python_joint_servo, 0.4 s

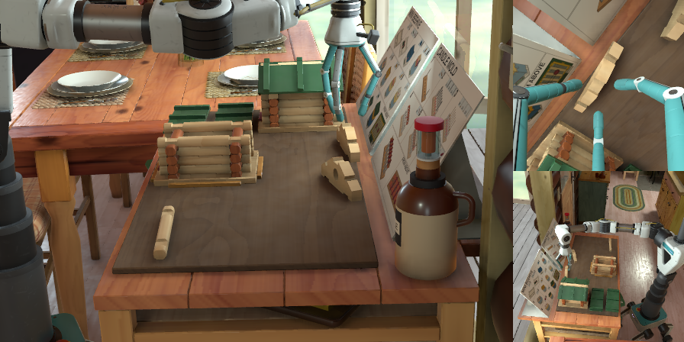R joints 87 35 -68 50 -106 101 28, 709 -295 98, -1 0 -100, -96 28 1, 53, tips 0 -33 200, 28 16 200, -28 16 200. Torso joints 312. Base. Camera -116 -1828 620, 35 87 -35, 92 -39 -4
arm.servo_j([1.523, 0.613, -1.188, 0.865, -1.852, 1.754, 0.489])
arm.gripper.move(0.053)
arm.move_thumb(0.000, -0.033, 0.200)
arm.move_index(0.028, 0.016, 0.200)
arm.move_middle(-0.028, 0.016, 0.200)
torso.move(0.312)
base.move(0.000, 0.000, 0.000)

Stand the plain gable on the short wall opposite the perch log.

arm.servo_j([1.520, 0.612, -1.188, 0.863, -1.855, 1.748, 0.507])
arm.move_index(0.028, 0.017, 0.200)
arm.move_middle(-0.028, 0.017, 0.200)
